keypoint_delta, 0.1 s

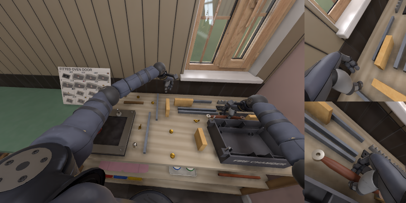R 493 537 438, -2 99 -13, 9 13 99, 20, tips 15 29 124, 23 65 125, 7 65 125, -10 41 59, -22 41 53. L 117 445 625, 0 100 0, -63 0 -78, 29, tips 15 -24 125, 24 -69 125, 6 -69 126, -10 -40 66, -21 -39 60. Base. Head 26 42. Camera 598, 0 67 74, 100 0 0

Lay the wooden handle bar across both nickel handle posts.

R500447500501503515498499485t501512497i499493498m500495498r500500499l500501499 L500500500496500496502499503t500500500m500500500r500501499l500500500 B500500500
